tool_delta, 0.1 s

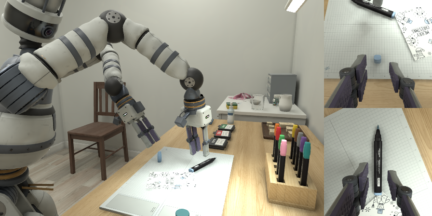R 120 267 683, 15 98 14, 68 0 -73, 30. L -46 257 747, 55 81 -21, -36 0 -93, 36. Camera 339, 0 19 98, 100 2 0

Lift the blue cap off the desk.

R500500509500500500497 L499499511499500501496
